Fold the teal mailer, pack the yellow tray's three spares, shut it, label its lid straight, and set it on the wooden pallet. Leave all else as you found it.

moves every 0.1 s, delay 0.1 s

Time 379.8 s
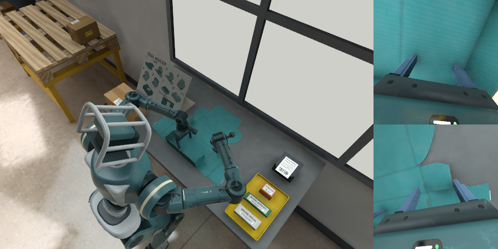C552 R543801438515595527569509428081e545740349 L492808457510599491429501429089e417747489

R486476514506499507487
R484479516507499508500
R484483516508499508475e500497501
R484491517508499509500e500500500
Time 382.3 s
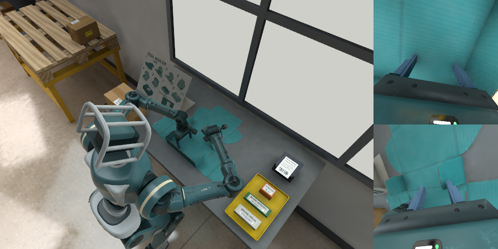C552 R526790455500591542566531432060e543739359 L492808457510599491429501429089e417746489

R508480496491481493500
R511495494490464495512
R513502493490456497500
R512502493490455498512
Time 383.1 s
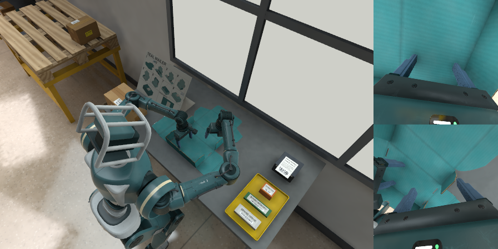C552 R535785449483598506595515527101e539734370 L492808457510599491429500429089e417746489

R514512492491458497500e490499523
R512523493492464498500e490506517
R508529495495478499500e494511509
R502529497e499511500
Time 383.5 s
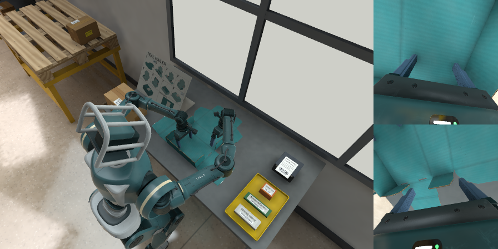C552 R540792446487598488571518568110e535736378 L492808457510599491429500429089e417746489

R496519495e504506492
R491505492e507502488 Le500504499
R491493492
R490488491
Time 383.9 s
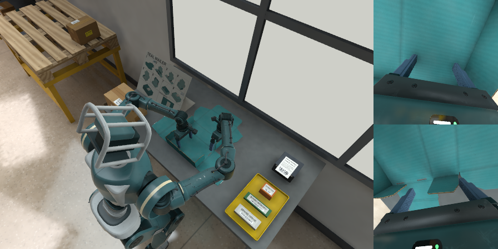C552 R537795443488599488571517569110e537737374 L492808457510599491429500429089e417746489

R487487488
R484486486
R482488483
R481491482
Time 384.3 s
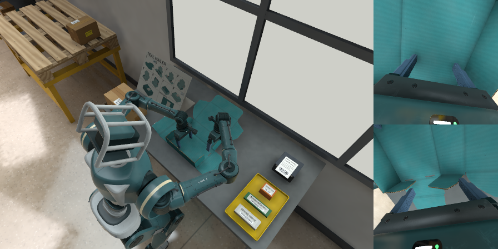C552 R532789437489599489571516569110e540735368 L492808457510599491429500430089e417746489

R481495482
R482498483499500501500
R483503484501500499500
R484507485504500496500e506500481
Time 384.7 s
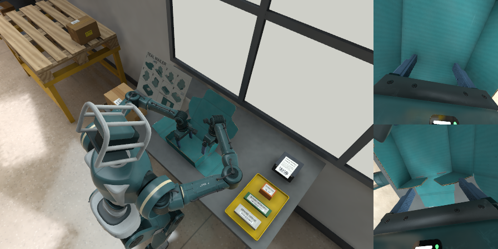C552 R525787430490599491571513569110e542734361 L492808457510599491429500430089e417746489

R486512488506500494500e506501481
R488514491507500493486e504501485
R492513494504500496500
R496511497501499500472
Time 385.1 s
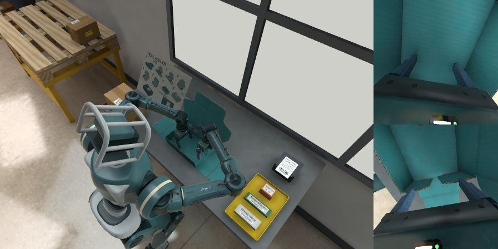C552 R520790426501600501572499569100e544734355 L492808457510599491429501430089e417746489

R498511499
R499512499499500501477
R499511499
R499510499
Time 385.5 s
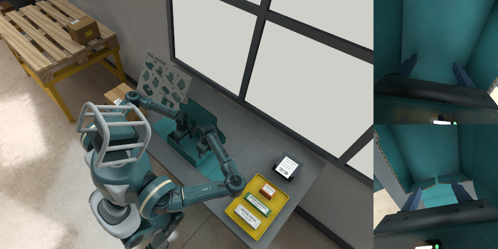C552 R519791426500600500571500570069e544735354 L492808457510599491429501430089e417746489

R501510500
hold
hold
L498493501
L496473501
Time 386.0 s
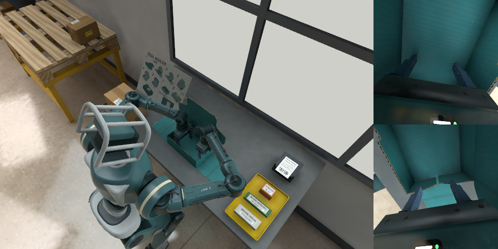C552 R519791426499600500571501570068e544735354 L491807457509599491429500430090e417746490

L496453502
L492447505500497500503
L480456516501487503500e480473509
L467470527502475505505
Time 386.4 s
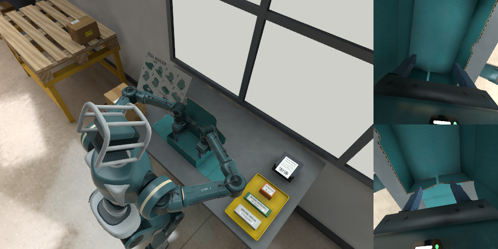C552 R519791426499600500571500570068e544735354 L487787460509599492435500424093e412736492

L458484534502467506500
L455493537502463506500
L457501539500460506500
L461507538498457505503
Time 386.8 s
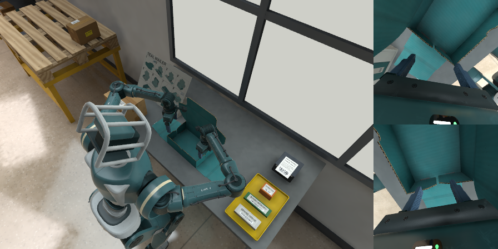C552 R519791426499600500571500570068e544735354 L468782475504600497483498401097e393733496

L470515535494455503500e461506501
L481523532491454500500e466509499
L488531529489455498500e472512498
L492536525490460497500
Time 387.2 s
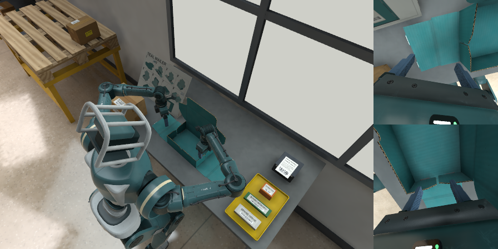C552 R519791426499600500571500570068e544735354 L458791489508599489548486413100e378736496

L496537517493473497500
L499532509497487498500
L500520503
L500508501500499500500
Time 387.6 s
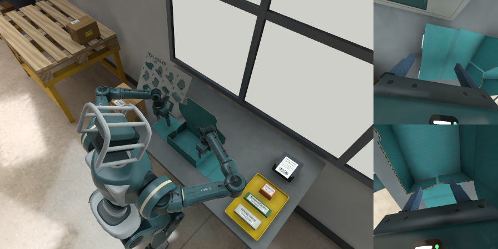C552 R519791426499600500571500570068e544735354 L457804494514598485568479430100e374742495

hold
hold
L503504500499501500500
L505508500499501499500
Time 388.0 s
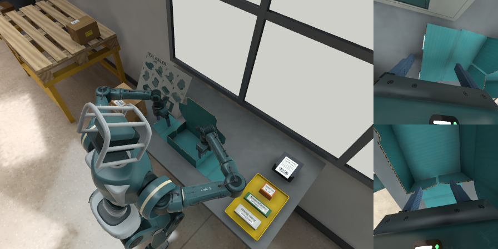C552 R519791426499600500571500570068e544735354 L457805494515598485568479430100e374742495

L507507497498501498500
L508503494498500498500
L509499493497500497500
L508493492495501496500
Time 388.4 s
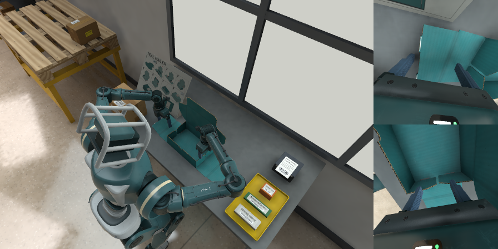C552 R519791426499600500571500570068e544735354 L459805492517597483568476431100e376743495

L506480495493501493500
L506469495491500491500
L509465492490500490500
L512466488489500490500
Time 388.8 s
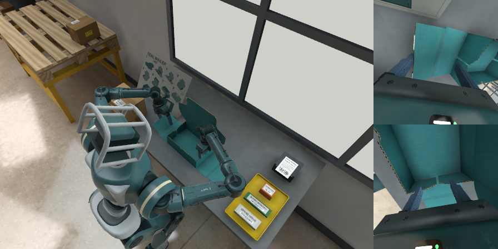C552 R519791426499600500571500570068e544735354 L462794489528592472564460434100e372742495

L516469484491500492500
L520473480493501494490
L523477477497501497500e516493503
L524481476501500501484e525488504
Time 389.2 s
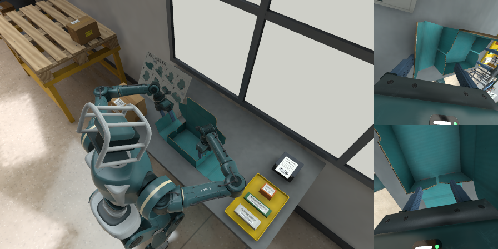C552 R519791426499600500571501570068e544735354 L469782481536586463559448438091e375740495

L527487474505500505500
L528493472507500508488
L530497470508500508500
L528501472508500507500
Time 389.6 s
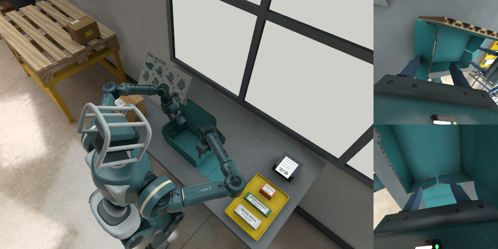C552 R519791426499600500571500570068e544736354 L481777469527592471564460434070e392735496

L518502483505500504500
L505501497502500502493
L487500515501500502500
L473498530503500503492
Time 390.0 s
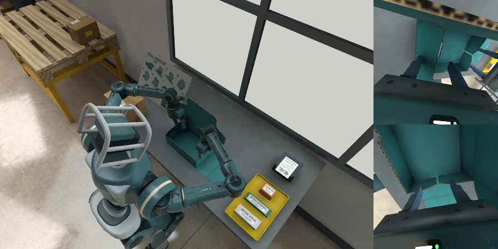C552 R519791426499600500571500570068e544736354 L483777467522595477566468432063e398733496

L465497538504500504500e466495503
L463498539505500505492e468492501
L463500540505500505500
L464502540505500506493
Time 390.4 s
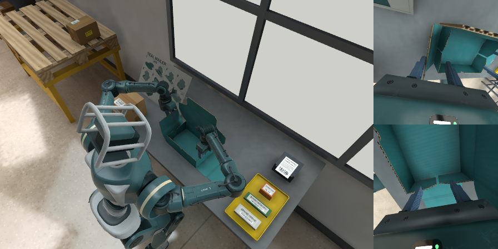C552 R519791426499600500571500570068e544736354 L467776483516597483567477430048e384731496

L466505538505500506500
L468507534505500505495
L473508529505500504500
L479507523504500504500
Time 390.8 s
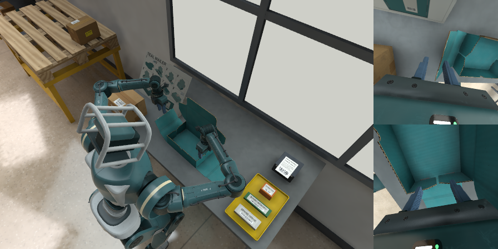C552 R519791426499600500571500570068e544735354 L453778498510599490569486429036e374732495

L488505514
hold
hold
hold
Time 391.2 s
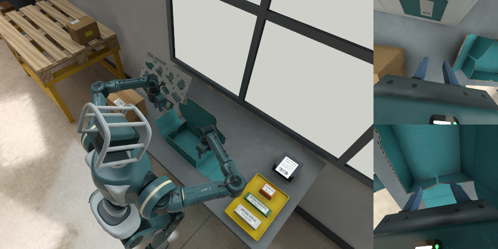C552 R519791426499600500571500570068e544735354 L450779501507599492569489429036e372732495

hold
L504515497500500500503
L507528493500500500514e504506501
L510522488497500498500e504505501
L514506485495499495516e502502500
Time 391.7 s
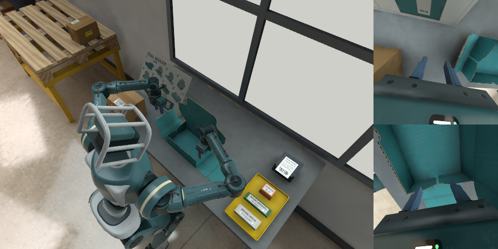C552 R519791426499600500571501570068e544735354 L452786499507599492569489428050e373734495

L517497483494499493500
L520494481493500494517
L521494480495501496500
L521496480498500498500
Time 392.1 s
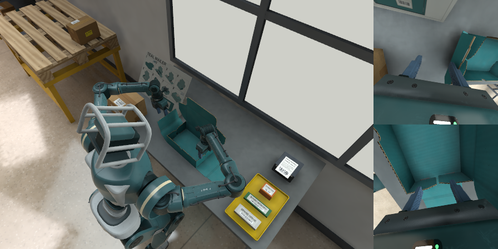C552 R519791426499600500571500570068e544736354 L459784492516597483568476430074e376735496

L523497477501500501500
L525494476504500504500
L526493475507500507500
L526496475509500509500e548485497
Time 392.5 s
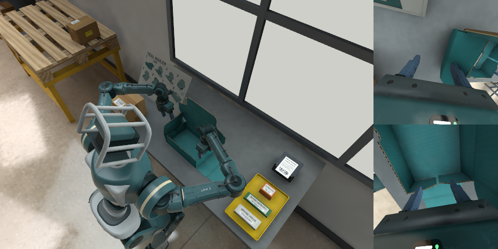C552 R519791426499600500571500570068e544736354 L469782482514598486568480430075e389733496

L524502476512500508500
L521509480513500505500
L518516484510500500500
L515522490507500497497
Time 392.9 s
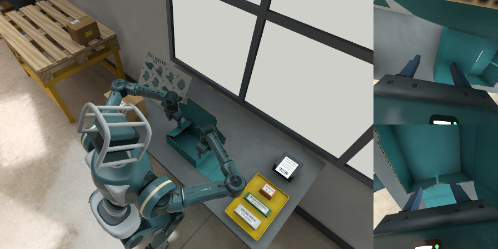C552 R519791426499600500571500570068e544735354 L478783472504600504570499428074e405729494

L511527496505500495500
L507530501505500493484
L505530505507500492500
L505529509508500492484
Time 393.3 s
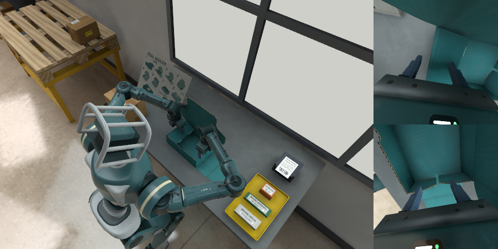C552 R519791426499600500571501570069e544735354 L482794470513598512570500428059e406734494

L505525511509500492500e494510501
L505521512509499491491e494507501
L505515510508500492500
L504510509506500494494
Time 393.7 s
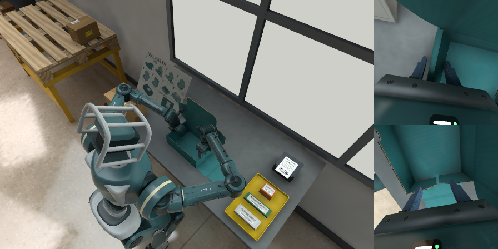C552 R519791426499600500571501570069e544735354 L485803474525594524570500428041e405738494

hold
L500500504501500499484
hold
L500498501500500500481
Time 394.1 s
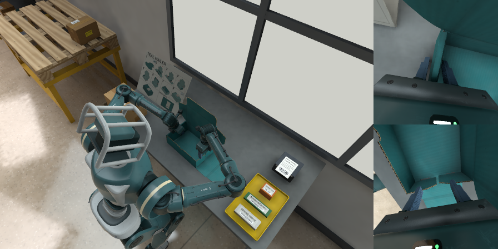C552 R519791426499600500571501570069e544735354 L485805476529591528570500428022e403738495

L500497500
L501495500500500500494
L502496499500500500495
L502496499499500500495
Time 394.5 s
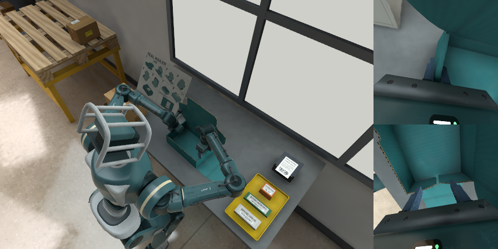C552 R519791426499600500571501570069e544735354 L484803476528591529570501429009e404738494

hold
L502498499499501499500
hold
hold
L501505499
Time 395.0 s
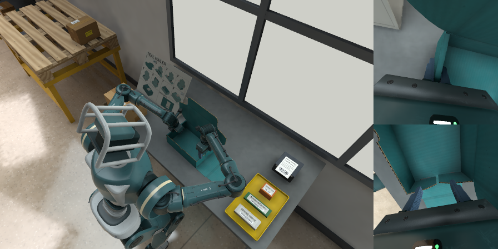C552 R519791426499600500571501570069e544735354 L485803476528591530570502429009e404737494

L501511499
L500514500500500500500
L499513500502500502500
L498517501504500504500
